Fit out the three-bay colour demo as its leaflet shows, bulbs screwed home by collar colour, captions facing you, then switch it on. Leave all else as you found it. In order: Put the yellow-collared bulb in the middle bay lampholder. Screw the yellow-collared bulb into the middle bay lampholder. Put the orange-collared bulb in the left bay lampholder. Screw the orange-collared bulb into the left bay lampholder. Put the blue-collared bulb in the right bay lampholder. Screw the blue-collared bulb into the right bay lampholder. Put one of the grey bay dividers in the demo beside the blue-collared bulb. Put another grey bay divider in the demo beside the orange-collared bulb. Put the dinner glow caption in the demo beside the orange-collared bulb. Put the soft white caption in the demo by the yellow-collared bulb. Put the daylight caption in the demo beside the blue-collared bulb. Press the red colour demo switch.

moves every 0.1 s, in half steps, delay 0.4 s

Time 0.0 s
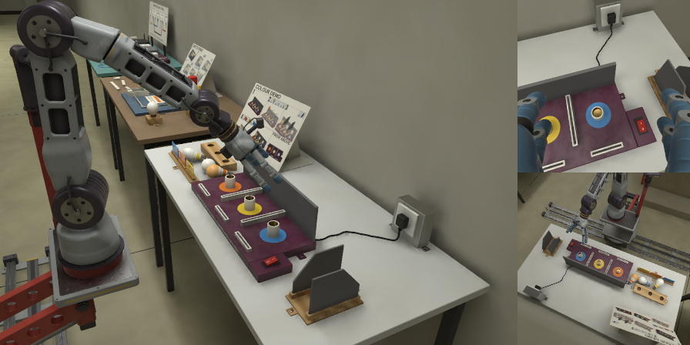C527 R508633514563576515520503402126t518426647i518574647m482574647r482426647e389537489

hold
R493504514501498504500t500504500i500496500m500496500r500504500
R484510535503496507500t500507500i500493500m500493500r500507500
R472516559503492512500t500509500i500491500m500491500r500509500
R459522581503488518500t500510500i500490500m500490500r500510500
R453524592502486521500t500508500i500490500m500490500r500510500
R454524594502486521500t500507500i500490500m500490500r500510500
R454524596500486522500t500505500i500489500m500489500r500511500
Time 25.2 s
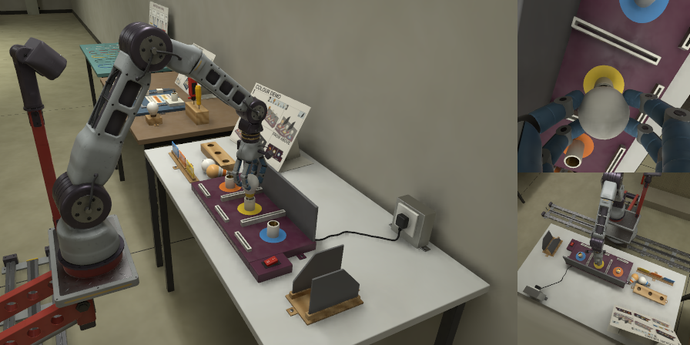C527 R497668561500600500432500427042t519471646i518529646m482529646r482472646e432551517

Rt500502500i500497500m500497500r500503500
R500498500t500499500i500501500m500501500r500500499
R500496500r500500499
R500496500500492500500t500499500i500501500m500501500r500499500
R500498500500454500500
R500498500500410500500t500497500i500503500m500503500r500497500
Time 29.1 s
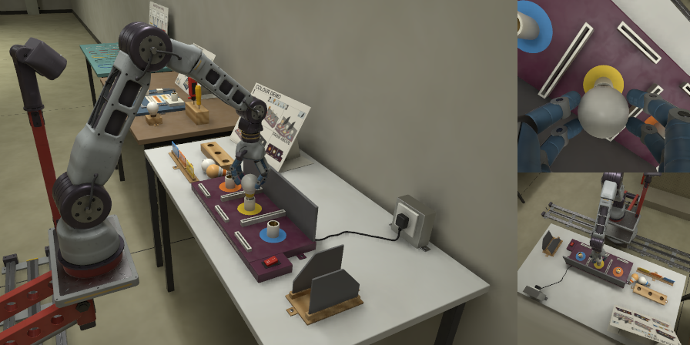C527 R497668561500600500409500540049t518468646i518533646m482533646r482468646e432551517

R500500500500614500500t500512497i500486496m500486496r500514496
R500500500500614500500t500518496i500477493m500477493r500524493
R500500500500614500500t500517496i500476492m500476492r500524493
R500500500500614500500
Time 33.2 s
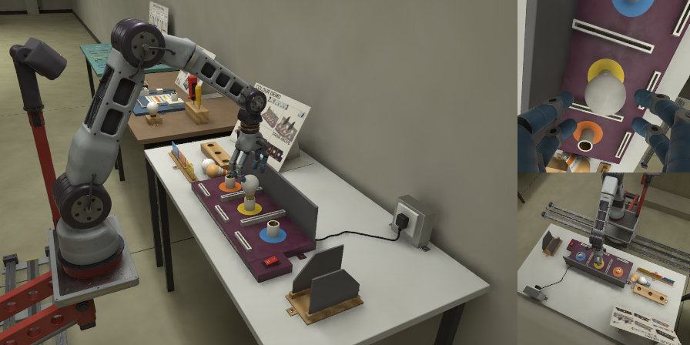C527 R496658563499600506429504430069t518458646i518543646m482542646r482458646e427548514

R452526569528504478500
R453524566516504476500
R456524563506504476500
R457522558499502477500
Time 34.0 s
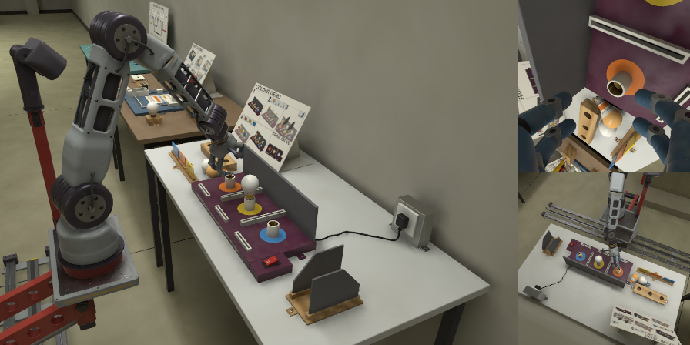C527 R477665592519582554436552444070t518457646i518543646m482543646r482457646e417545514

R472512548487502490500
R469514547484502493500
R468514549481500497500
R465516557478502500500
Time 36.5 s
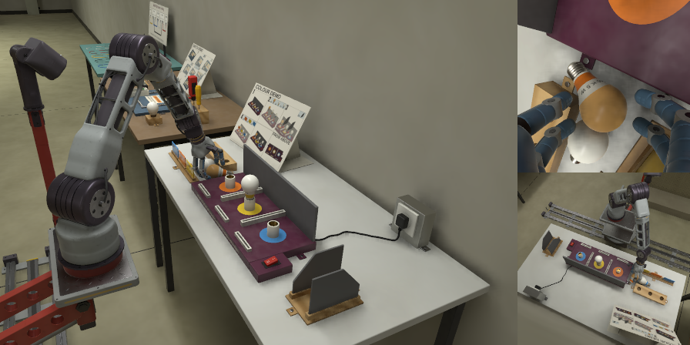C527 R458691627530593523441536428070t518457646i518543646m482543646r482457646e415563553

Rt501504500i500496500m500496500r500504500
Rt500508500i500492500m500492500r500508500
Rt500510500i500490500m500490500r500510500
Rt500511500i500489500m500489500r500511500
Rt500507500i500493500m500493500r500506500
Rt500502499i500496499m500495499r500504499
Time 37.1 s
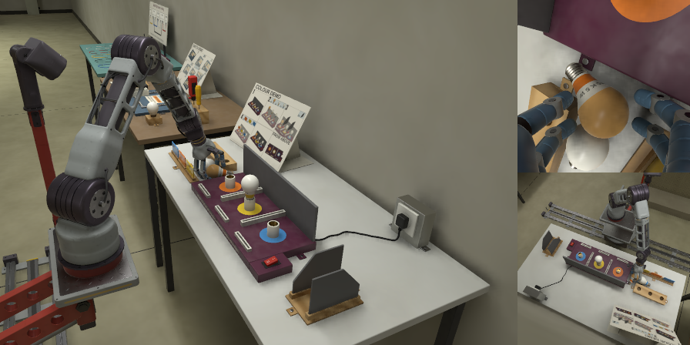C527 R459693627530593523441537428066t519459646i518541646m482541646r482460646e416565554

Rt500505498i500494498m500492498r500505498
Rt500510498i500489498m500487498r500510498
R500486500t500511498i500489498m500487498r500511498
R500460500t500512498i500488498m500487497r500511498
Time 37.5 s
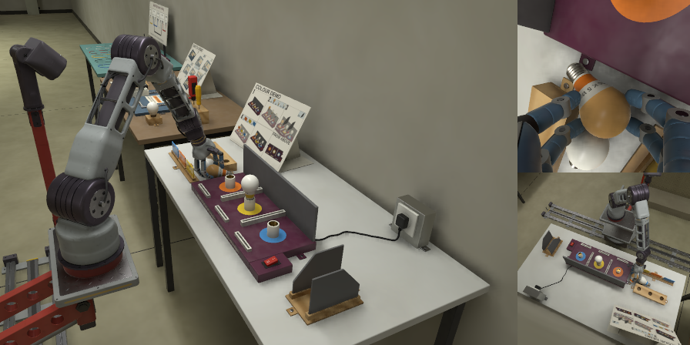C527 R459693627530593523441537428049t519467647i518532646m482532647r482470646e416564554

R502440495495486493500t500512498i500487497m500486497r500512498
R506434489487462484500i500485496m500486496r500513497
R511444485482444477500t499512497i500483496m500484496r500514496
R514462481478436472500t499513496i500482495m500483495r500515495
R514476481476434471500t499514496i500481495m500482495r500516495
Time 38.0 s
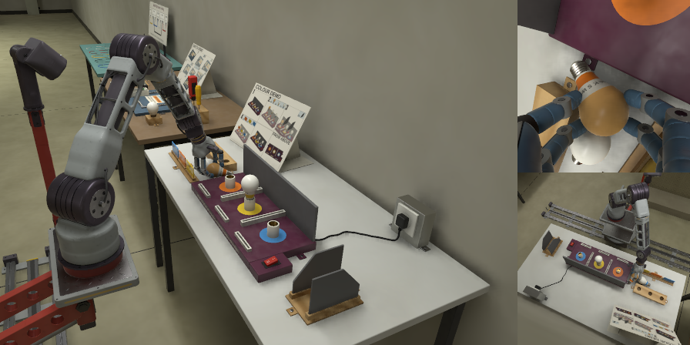C527 R459689627530593523441537428044t519470646i518530646m482529646r482473646e415563552

R512480482473434470500t500515496i500479494m500480494r500517494
R514480481473434470500i500478494m500479494r500518494
R514480481473434470500t499516496i500477493m500478494r500520494
R514480481471436471500
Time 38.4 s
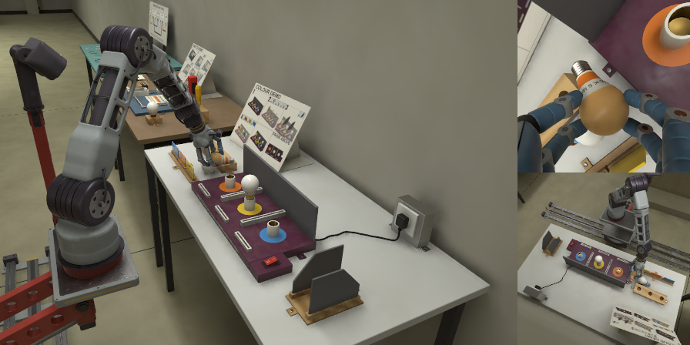C527 R461677624535590524478533408043t519470646i518530646m482529646r482474646e412557545

R513480480471436471500
R513480480471436471500
R514482481468436470500
R514480481468436470500
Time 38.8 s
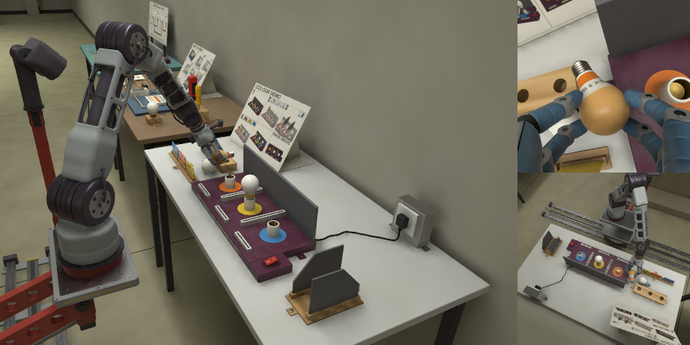C527 R464673620542587526531513406043t519471646i518529646m482528646r482474646e411554541

R515482479468438470500
R515480479466438468500
R514482481466438468500
R514478481466440468500
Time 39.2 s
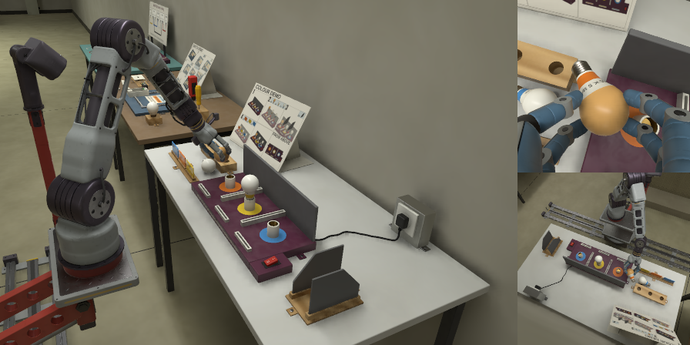C527 R468669616548583529571483432043t519470646i518529646m482528646r482474646e410551536

R513480480466440468500
R516480481463440467500t500517495m500478493
R516480481463440467500
R516480481463442465500
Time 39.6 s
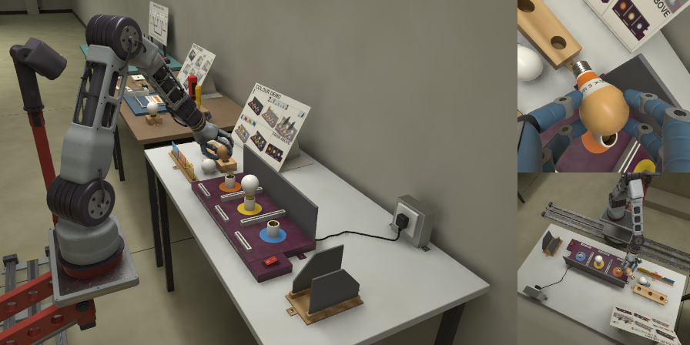C527 R471664612552579533585453478043t519470646i518529646m482528646r482474646e409548531

R515480479463442465500
R515480479463444465500
R515480479463444465500
R513484480462444464500
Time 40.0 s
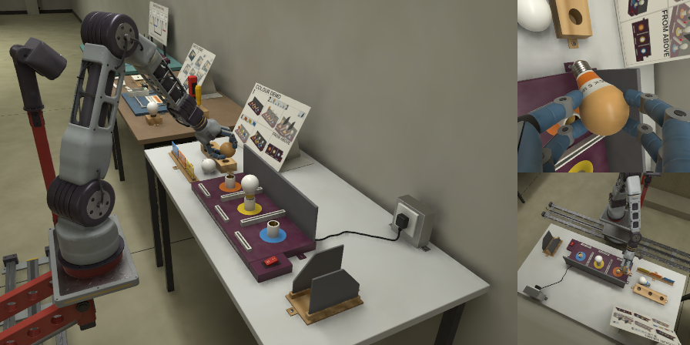C527 R474660608555575536570435530043t519471646i518529646m482528646r482474646e408546526

R516492481460444464500
R512510487469458471500
R507532491483478485500
R503534497493492494500
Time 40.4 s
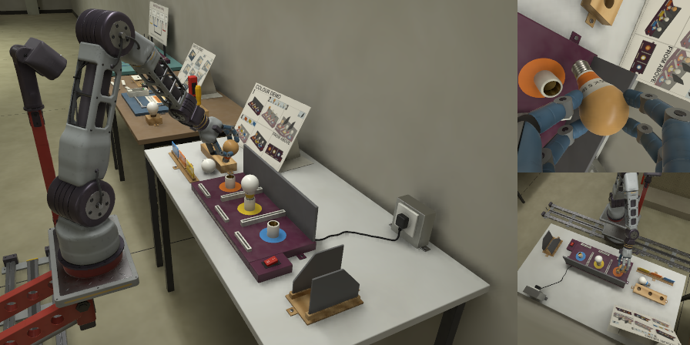C527 R478656604557571540530436571042t519471646i518529646m482528646r482474646e407544521

R499518498
hold
R500500500
hold
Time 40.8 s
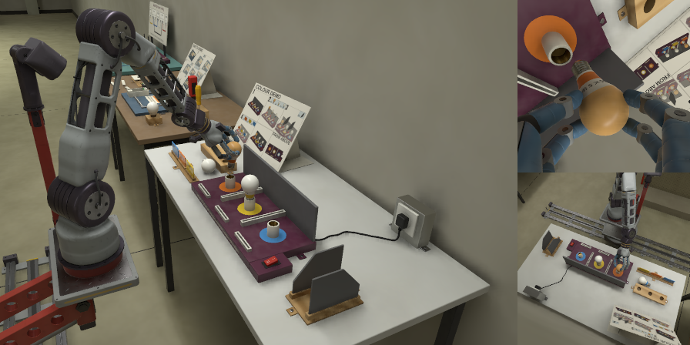C527 R480657601559569543494451587043t519471646i518529646m482528646r482474646e409544520

R501506497493496503500
R499514492483488507500
R500516494481486507500
R499516498
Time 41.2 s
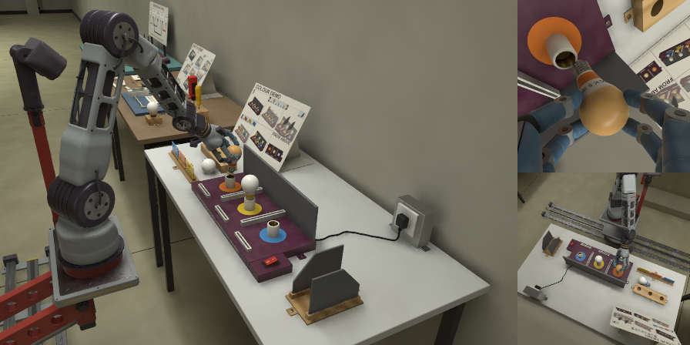C527 R480660601559569542493452588043t519471646i518529646m482528646r482474646e410545522

R500514500t499517495i501477493m501478494r501520494
R503512501i501477493m501478494r501520494
R505508502i501477493m501478494r501520494
R506504504i501477493m501478493r501520493
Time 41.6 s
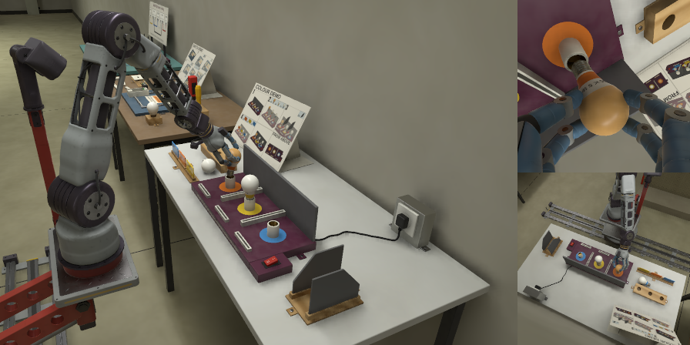C527 R480662599553575539488461591043t519471646i518529646m482528646r482474646e411545522

R505502502500500496500i501477493m501478493r501520493
R501504497504502490500i501477493m501478493r501520493
R494504496511502485500i501477493m501478493r501520493
R489504494514500481500i501476493m501478493r501520493
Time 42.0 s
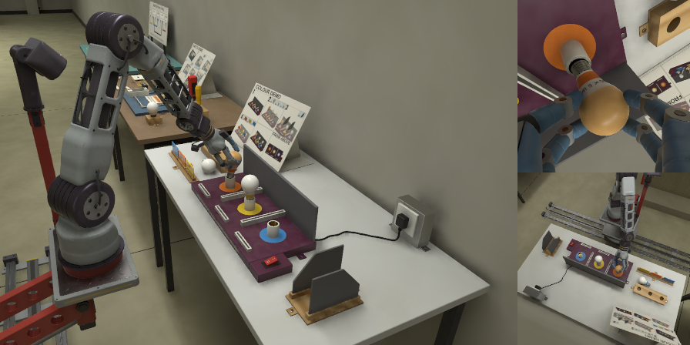C527 R480665600553575539488461591043t519471646i518529646m482528646r482474646e412546524

R486506493514500481500i501476493m501478493r501520493
R484508493514500481500i501476493m501478493r501520493
R487508494511498485500i501477493m501478493r501520493
R492508497i502477493m502478493r502520493
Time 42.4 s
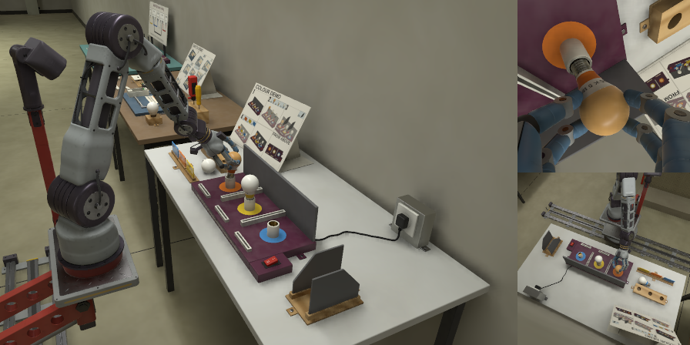C527 R480665599558570542486458590042t519471646i518529646m482528646r482474646e412546524

R498506501
hold
R499506503500500500500
hold
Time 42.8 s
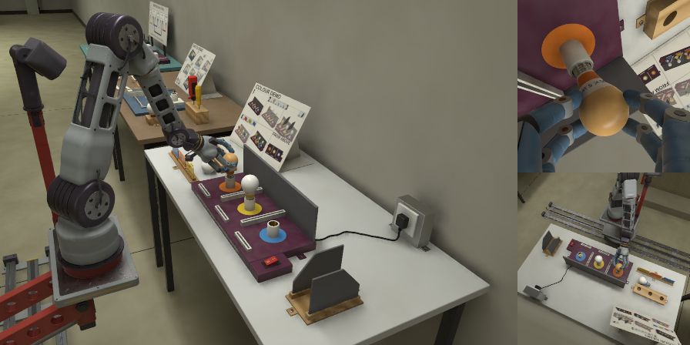C527 R477666597565559547480453586042t519470646i518529646m482528646r482474646e411547526

hold
Rt500509498i500487497m500487497r500512497
R499504503t500501500i500499500m500499500r500501500
Rt500499500i500501500m500501500r500499500
R499502503
Rt500499500
R501500502497498499500i500501500m500501500r500500499
R501502502485482500500t500496500i500505500m500504500r500497500
R503504501468464500500t499492500i500509500m500510500r500489500
R504502500451442496500t499492500m500510500r500488500
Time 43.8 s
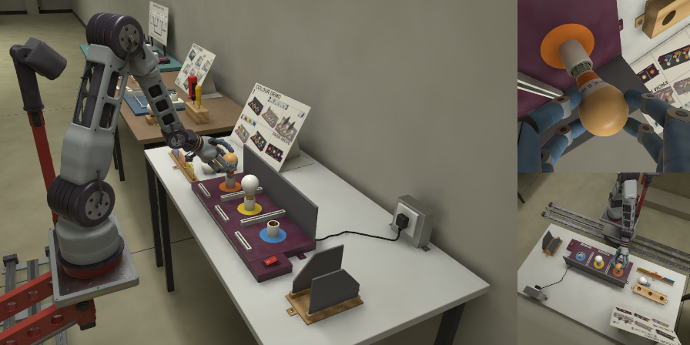C527 R477666597566559548480452586046t519468646i518530646m482530646r482471646e411547527

R505498502444428494500t499497500i500504500m500506500r500493500
R504494500448430495500m500501501r500498501
R504496500457440496500r500501501
R504496500464446495500
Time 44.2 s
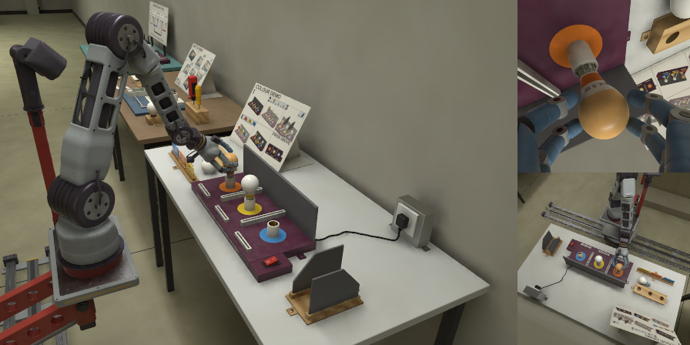C527 R477667597557566549464467587058t519462646i518536646m482536646r482465646e412546524

R505498502462436496500i500500501r500501500
R504496505455422496500
R504496505451412496500
R505496502451408496500
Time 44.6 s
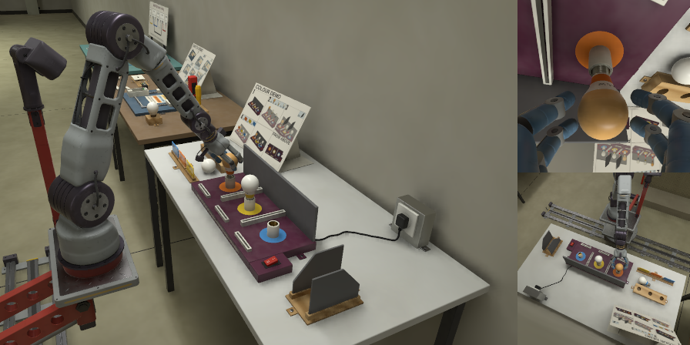C527 R477667597537581545424498565062t518460646i518539646m482539647r482460647e413545520

R506500504452406500500
R504498505454406503500
R502498506459420506500
R501498504468438506500
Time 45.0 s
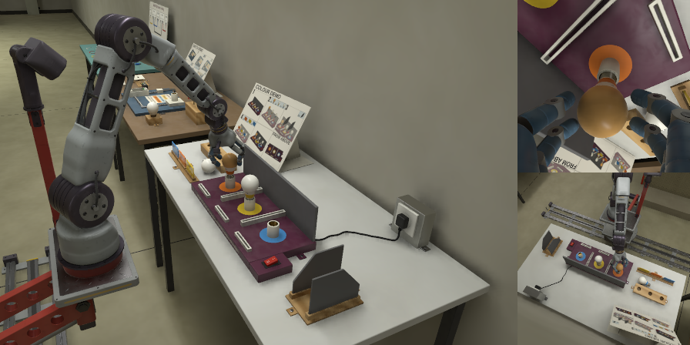C527 R477666598517594531401514509062t518461646i518539647m482539647r482461647e418547522

R501500504480462504500
R501502502492484501500
hold
hold
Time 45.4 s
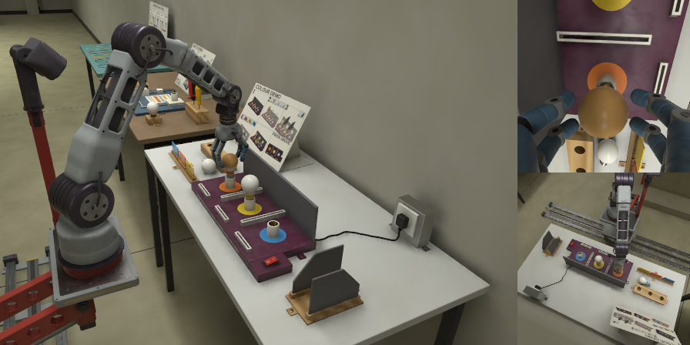C527 R478666598502600506416505446062t518461646i518539647m482539647r482461647e424553531

Ri500499500m500499500r500501500
Rt500504501i500496500m500496500r500504500
R499502503t500507501i500495500m500495500r500505500
R499502503500510500500t500505500i500495500m500495500r500505500
R501502502500548500500t500505500i500495500m500495500r500505500
R500500500500588500500t500505500i500495500m500495500r500505500
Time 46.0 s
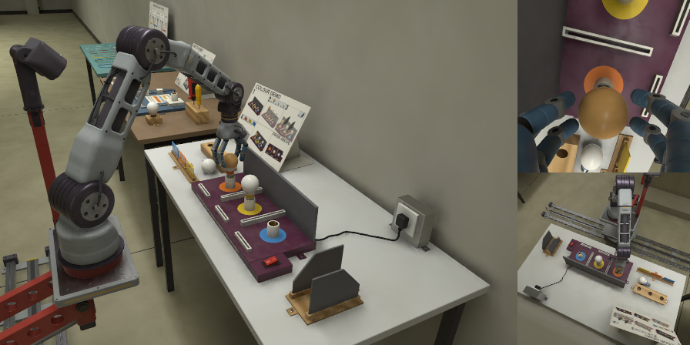C527 R478666598500600500423500436062t518461646i518539647m482539647r482461647e426556535

R500500500500608500500t500502499i500496499m500496499r500503499
R500500500500614500500t500508498i500488497m500488497r500511497
R500502500500614500500t500514496i500480494m500480494r500520494
R500500500502614499500t500517495i500477493m500477493r500523493
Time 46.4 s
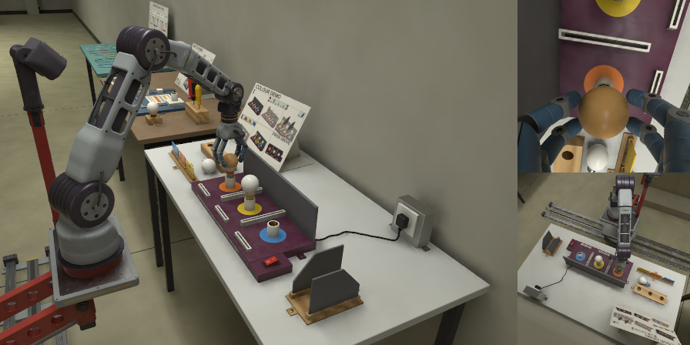C527 R478666599500600500415500448050t518467647i518533647m482533647r482467647e426556535

R500500500502614499500t500515496i500480494m500481494r500520494
R500500500500612500500t500512497i500484496m500484496r500516496
R500500500501612502500t500510498i500486497m500487497r500513497
R500500500500614500500t500508498i500489497m500489497r500511497
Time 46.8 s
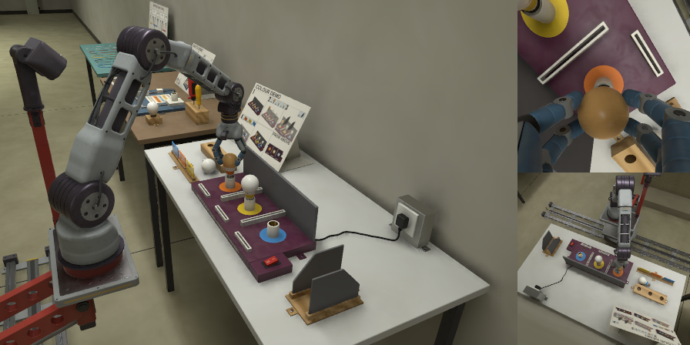C527 R478666599500600500404500527041t518471646i518528646m482528646r482472646e426556535

R500500500500614500500t500507499i500490498m500491498r500510498
R498500501500614500500t500506499i500491498m500492498r500508499
R498500501500614500500i500492498
R498500501500612500500i500493498m500493498r500508498
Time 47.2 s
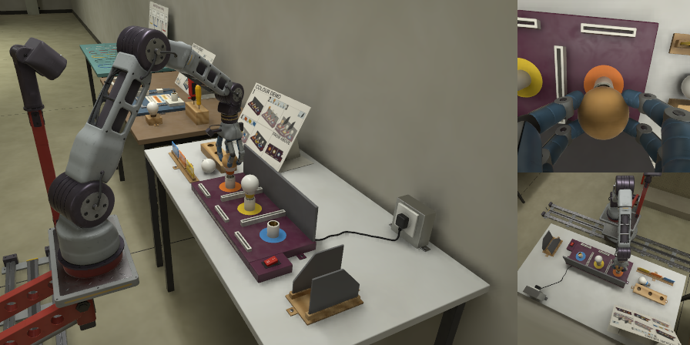C527 R478667599500600500456500590041t519471646i518528646m482528646r482472646e426556535

R500500500502612499500t500505499r500507499
R500502500502614499500m500494499
R498500501500614500500i500493499
R498500501500614500500m500493499
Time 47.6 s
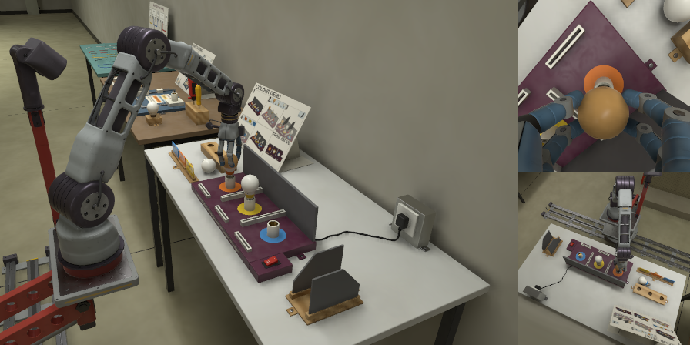C527 R478667599500600499538501592041t519471646i518528646m482528646r482471646e426556535

R498502501500614500500
R500502500502612499500
R501502502500612500500t500503499i500494499m500494499r500504499
R501500502500614500500m500495499
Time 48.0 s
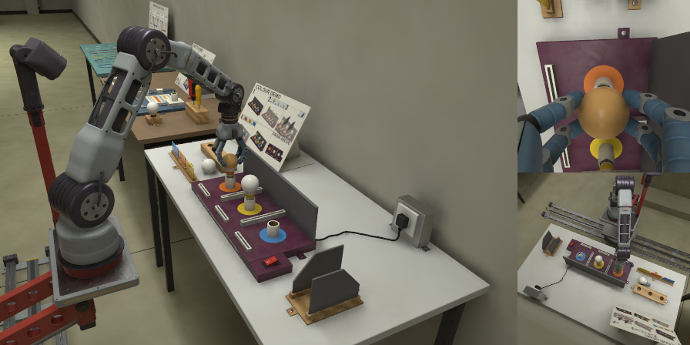C527 R478667598500600500594500533042t519471646i518529646m482529646r482471646e426556535

R500500500500614500500i500495499r500503499
R500502500500614500500i500493498m500493498r500505498
R500502500500614500500t499505499i500492498m500492498r500507498
R501500502500612500500t499506499i501490498m501491498r501508498
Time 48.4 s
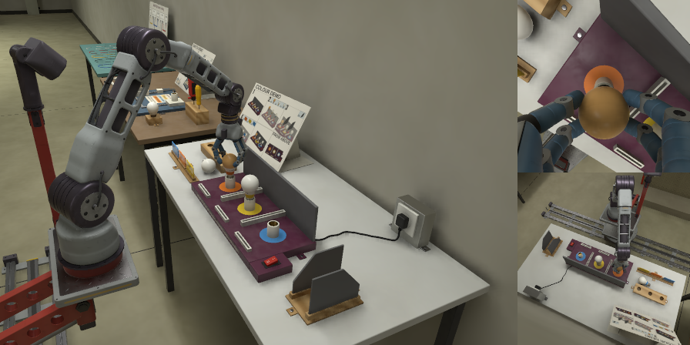C527 R478667598500600500588500452042t519471646i518529646m482529646r482472646e426556535

R501500502500612500500t500508498i501489497m501489497r501510498
R500500500500606500500
R500500500499568498500t500507498
Ri501489498m501490498
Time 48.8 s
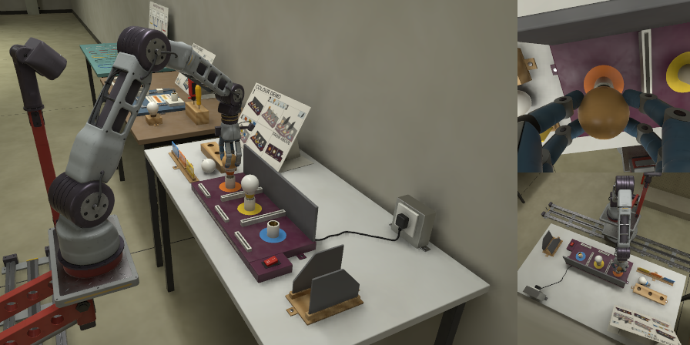C527 R478667598500600500522500402042t519471646i518529646m482529646r482471646e426556535

R500500500500504500500
hold
Rt500505499i500492499m500493499r500507499
R500498500t500502500i500497500m500497500r500502500
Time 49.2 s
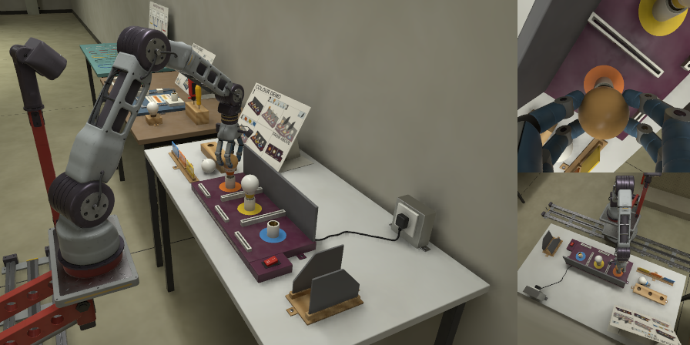C527 R478667598500600500454500411041t519471646i518529646m482528646r482472646e426556535

Rt500499500i500501500m500501500r500499500
R500496500
R500496500500492500500t500499500r500499500
R500496500500452500500i500501500m500501500
R500498500500410500500t500497500i500503500m500503500r500497500
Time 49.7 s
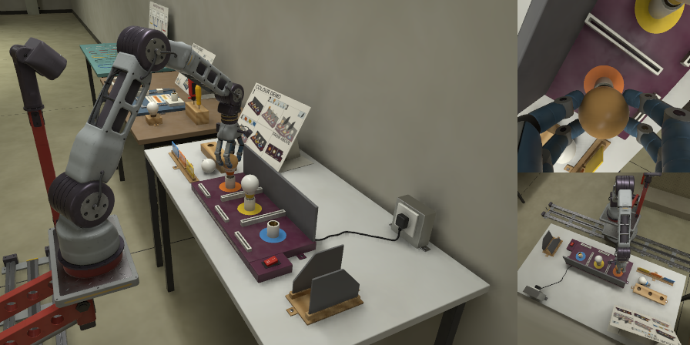C527 R478667598500600500452500412043t519471646i518529647m482529646r482471646e426556535

R500500500500392500500t500494500i500507500m500506500r500494500
R500500500500388500500r500494500
R500500500500386500500i500504500m500504500
R500500500500386500500i500501500
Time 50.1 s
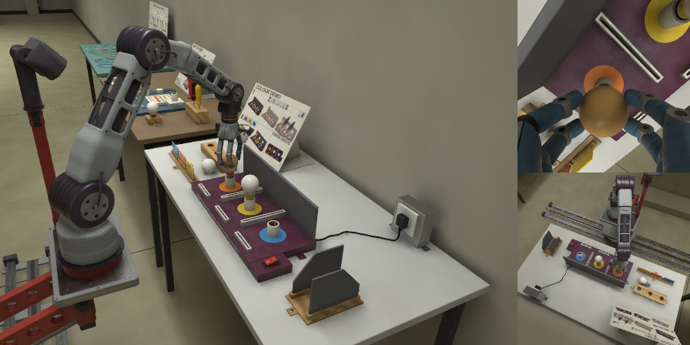C527 R478666598500600500474500403046t519469646i518531647m482531646r482469646e426556535

R500500500500388500500
R500500500500388500500
R500500500500386500500
R500500500500386500500
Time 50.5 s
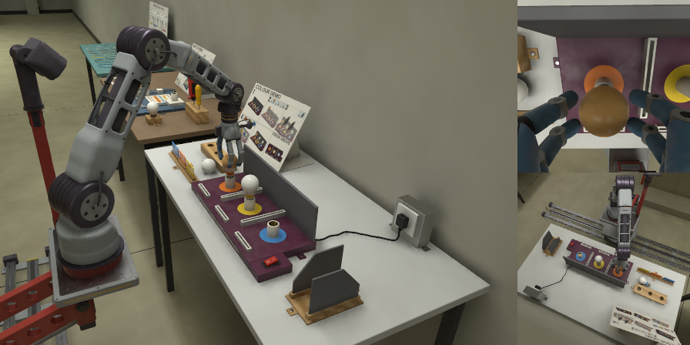C527 R478666598500600500555500416057t519464646i518537647m482536646r482464646e426556535

R500500500500386500500
R500500500500388500500
R500500500500388500500
R500500500500386500500
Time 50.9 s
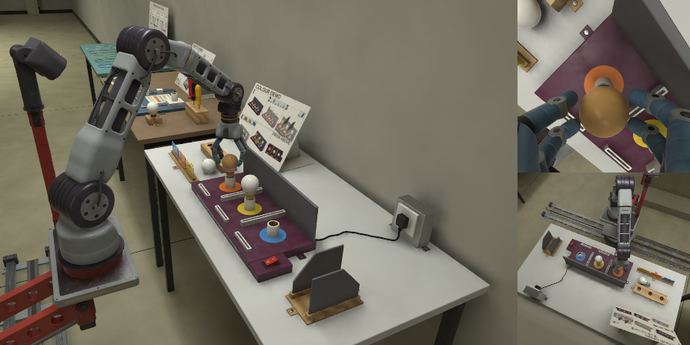C527 R478666598500600500599500485057t519464646i518537647m482536646r482463646e426556535

R500500500500386500500
R500500500500388500500
R500500500500388500500
R500500500500386500500
